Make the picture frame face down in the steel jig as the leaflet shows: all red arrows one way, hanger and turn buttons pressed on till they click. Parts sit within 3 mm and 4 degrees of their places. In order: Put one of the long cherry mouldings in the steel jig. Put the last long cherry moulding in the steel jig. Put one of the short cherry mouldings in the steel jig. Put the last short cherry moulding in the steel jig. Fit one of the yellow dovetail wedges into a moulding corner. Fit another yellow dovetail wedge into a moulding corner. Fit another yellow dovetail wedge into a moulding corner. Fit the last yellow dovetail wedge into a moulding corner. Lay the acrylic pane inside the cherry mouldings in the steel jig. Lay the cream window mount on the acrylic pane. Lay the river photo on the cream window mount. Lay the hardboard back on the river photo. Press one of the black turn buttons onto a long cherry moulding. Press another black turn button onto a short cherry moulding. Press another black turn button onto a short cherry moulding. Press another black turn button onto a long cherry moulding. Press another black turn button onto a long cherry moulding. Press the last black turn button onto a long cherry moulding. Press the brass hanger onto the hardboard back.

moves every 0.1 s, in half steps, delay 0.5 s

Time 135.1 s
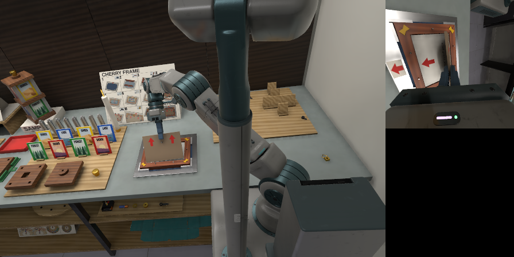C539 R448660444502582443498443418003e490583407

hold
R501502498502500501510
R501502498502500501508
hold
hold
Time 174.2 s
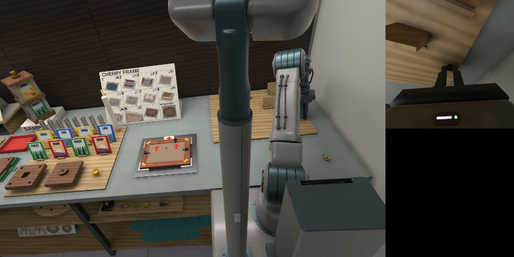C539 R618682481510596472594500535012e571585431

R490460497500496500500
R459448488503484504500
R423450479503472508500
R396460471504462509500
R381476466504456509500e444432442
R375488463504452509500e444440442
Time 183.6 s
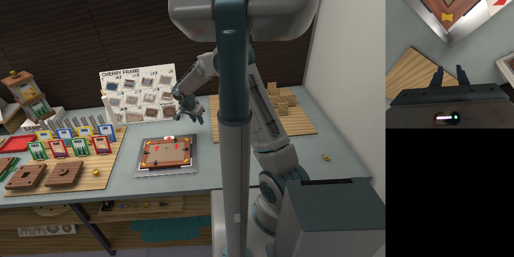C539 R494670485523594525421502562032e524566413

R593500599505512498500
R593500599504512497500
R593502599504512497500
R592506597504512497500
R587508589505510498500
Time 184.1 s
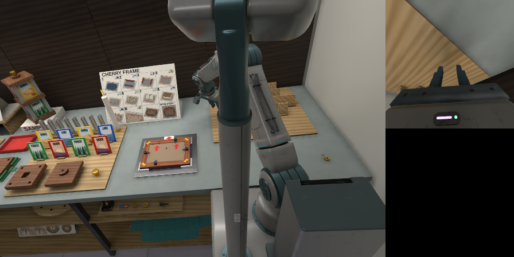C539 R520670512527593525429502570032e533576427

R569512571505508498500
R548514551503506499500
R526514529
R509512514
R500506504503500499500
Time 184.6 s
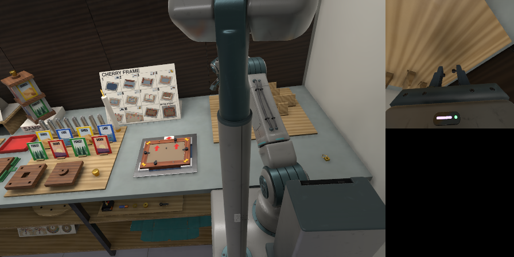C539 R545671538532592524437502578032e542597441

R499504502
R500502500
hold
hold
hold
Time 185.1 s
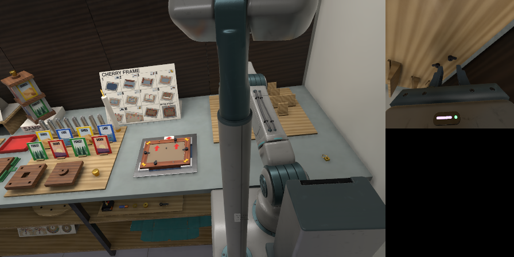C539 R554674547533591524440501580032e544610446

R500516500
R497532501500498500500
R497538501
R500528500
R500516500
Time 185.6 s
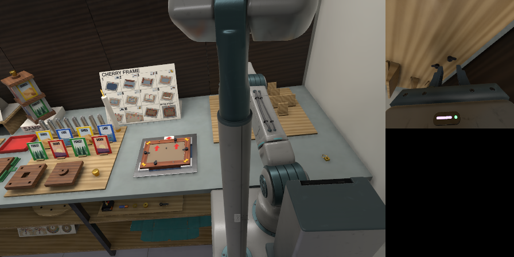C539 R554674547533591525440500580032e544610446

hold
hold
R500498500500500500468
hold
hold
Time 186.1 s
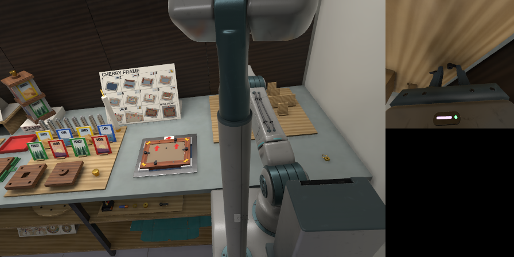C539 R554682548533591525439500580032e544612447

hold
hold
hold
R499482497
R493462492
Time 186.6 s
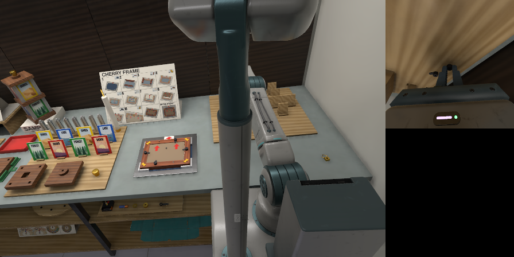C539 R554682548533591525439500580012e544613447

R474448467500502500500
R451448439500504500500
R434458414500506500500
R424474403497508501500
R421488396497508501500
R417496394498506499500
R418498393498506499500
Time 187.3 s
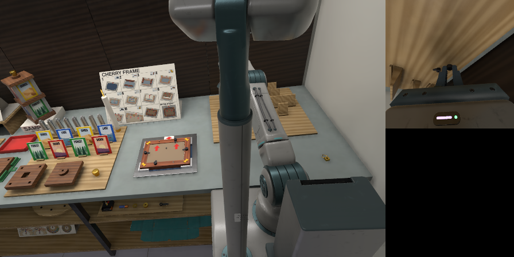C539 R548673541533591525441500580012e542599442

R419500395497508501500
R421500396499508502500
R419500395500508500500
R417500394498508499500
R419500395497508501500e457474449
